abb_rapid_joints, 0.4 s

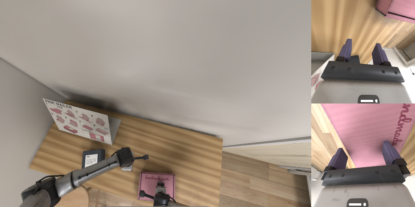R joints -17 19 -76 99 -12 -77 -8, -1 -26 84, 1 0 -100, 100 -6 1, 94. L joints 2 36 -66 110 27 -85 -27, 163 154 126, -22 4 -98, -98 3 22, 55. Torso joints 734. Base. Head 0 69. Camera 216 0 977, 36 0 -93, 0 -100 0
T_ROB_R: MoveAbsJ [-16.6,19.5,-75.5,99.3,-12.3,-76.8,-7.8], vmax, fine, tool0;
T_ROB_R: g_MoveTo 93.8;
T_ROB_L: MoveAbsJ [2.4,35.7,-65.8,109.8,27.1,-85.2,-27.1], vmax, fine, tool0;
T_ROB_L: g_MoveTo 55.1;
Set_torso [734.0];
Set_base [0.0,0.0,0.0];
Set_head [0.0,68.8];

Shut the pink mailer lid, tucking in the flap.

T_ROB_R: MoveAbsJ [-16.5,19.6,-75.3,99.4,-11.2,-77.0,-8.3], vmax, fine, tool0;
T_ROB_R: g_MoveTo 93.6;
T_ROB_L: MoveAbsJ [-15.1,52.1,-66.0,123.5,-17.3,-69.0,-7.8], vmax, fine, tool0;
Set_base [0.0,-0.1,0.0];
Set_head [-0.1,68.8];
